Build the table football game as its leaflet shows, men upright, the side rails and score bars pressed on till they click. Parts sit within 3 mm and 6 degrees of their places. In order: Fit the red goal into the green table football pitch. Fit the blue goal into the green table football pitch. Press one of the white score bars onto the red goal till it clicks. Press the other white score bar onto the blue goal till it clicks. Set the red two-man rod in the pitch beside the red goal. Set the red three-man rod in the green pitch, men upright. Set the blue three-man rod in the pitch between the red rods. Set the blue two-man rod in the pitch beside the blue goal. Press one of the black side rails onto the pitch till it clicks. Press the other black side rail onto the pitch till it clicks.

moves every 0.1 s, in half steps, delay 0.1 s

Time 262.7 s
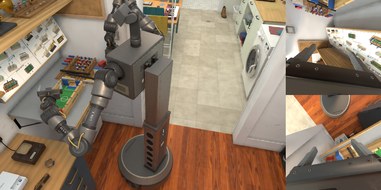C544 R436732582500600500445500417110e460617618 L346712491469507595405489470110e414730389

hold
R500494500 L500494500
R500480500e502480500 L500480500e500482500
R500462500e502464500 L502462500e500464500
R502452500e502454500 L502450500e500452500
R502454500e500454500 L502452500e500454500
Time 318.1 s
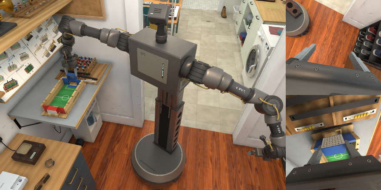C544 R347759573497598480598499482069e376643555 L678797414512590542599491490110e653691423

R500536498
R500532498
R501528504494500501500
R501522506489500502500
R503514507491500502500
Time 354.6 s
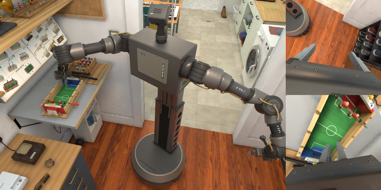C544 R343750536473596499420477444022e387653489 L678797414512590542599491490110e653691423

R503498556491538510500
R505500557492538508500
R506500555492538508500
R503498556492540508500
R505498559490540508500e481492545
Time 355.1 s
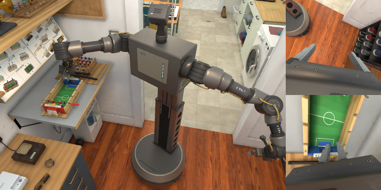C544 R344750551465594504409467476022e382653497 L678797414512590542599491490110e653691423

R505500557490538506500e484488541
R505500557491538504500
R505498559491540504500
R507498559491540504500
R507500557491540504500
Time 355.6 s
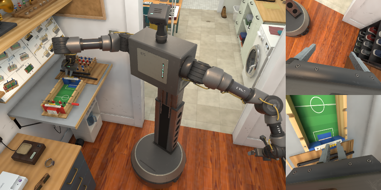C544 R345749565463593508408462511022e378651508 L678797414512590542599491490110e653691422

R507500557489538502500
R507500557489538502500
R507500557490538500500
R507500557490540500500
R507498557488540499500
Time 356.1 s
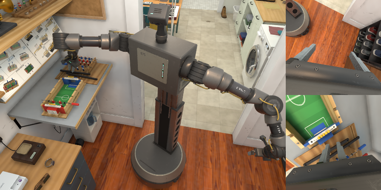C544 R347750580466593512418464545022e375650519 L678797414512590542599491490110e653691422

R507498555488538499500
R508500553488538497500
R507500555489538495500
R509500556489538495500e499492557
R510500554489538495500e501490558
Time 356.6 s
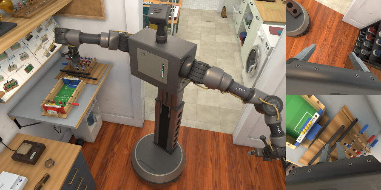C544 R349749594472595513438472573022e374649533 L678797414512590542599491490110e653691422

R508500551489538495500e503492558
R508500553489538493500
R510500554489538493500
R508500551487538493500
R508500551487540493500
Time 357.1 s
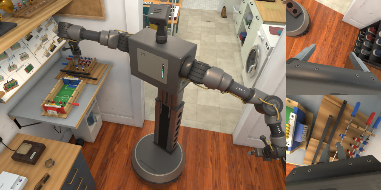C544 R351749607482598511465483592022e374647548 L678797414512590542599491490110e653691423

R508500551490538491500
R511500550490538491500
R509500549490538491500
R508502551490538491500
R509504558490536489500
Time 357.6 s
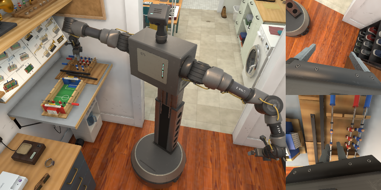C544 R354749620492600506498494600022e377648564 L678797414512590542599491490110e653691423

R510512570490534489500
R510520578492530492500
R509532566495520495500
R506536543
R502526517
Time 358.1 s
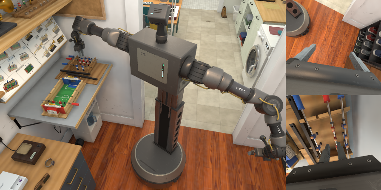C544 R356755637501600500522500598022e387656587 L678797414512590542599491490110e653691422

R501510504
R499500498
hold
hold
hold
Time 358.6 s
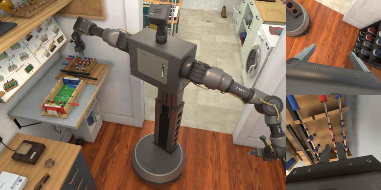C544 R356757638500600500522500598022e388659590 L678797414512590542599491490110e653691423

hold
R498522500500502500500
R500544500
R501556502
R500552502
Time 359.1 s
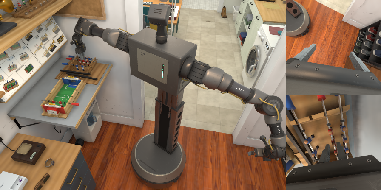C544 R356763638500600500523500597022e389662592 L678797414512590542599491490110e653691423

R500534502
R498516500
R498504500
hold
hold
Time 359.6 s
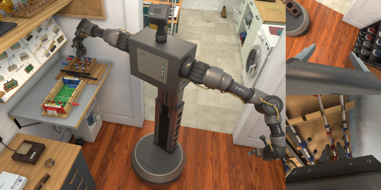C544 R356769638500600500523500597022e391665594 L678797414512590542599491490110e653691423

R500500500500500502478
hold
R500500500500500500500
hold
hold
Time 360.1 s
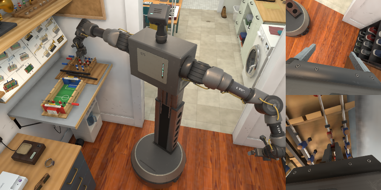C544 R356769638500600500523500597011e391665594 L678797414512590542599491490110e653691423

hold
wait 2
R500474500502500499500
R500446500507500497500
R500416498517500496500
R498398489526498494500
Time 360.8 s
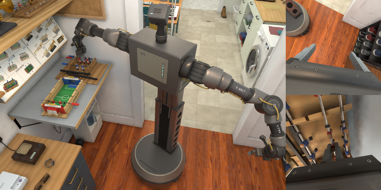C544 R356764639500600502523498597011e389662591 L678797414512590542599491490110e653691423

R495402468528490494500
R492424447524482495500
R491454444519472496500
R490478455515466497500
R492494465513462499500
